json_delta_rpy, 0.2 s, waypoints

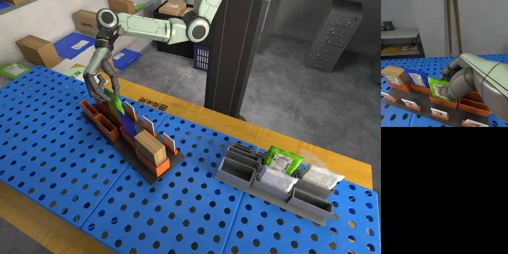R 555 -346 243, 28 51 -81, 87 -49 0, 16, tips 20 40 148, 31 75 150, 9 75 149, -13 52 68. Camera 1048 94 774, -62 -18 -76, -29 96 1

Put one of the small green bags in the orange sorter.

{"arm": {"position": {"x": 0.0, "y": -0.3, "z": -18.2}, "rotation": {"roll": -0.5, "pitch": 0.1, "yaw": 0.0}, "grip": 0.01, "thumb": {"thumb_x": 2.9, "thumb_y": 22.2, "thumb_z": -7.6}, "index": {"index_x": -1.2, "index_y": -11.7, "index_z": -3.9}, "middle": {"middle_x": -0.8, "middle_y": -10.3, "middle_z": -4.3}, "ring": {"ring_x": 0.0, "ring_y": 0.1, "ring_z": 0.0}}}
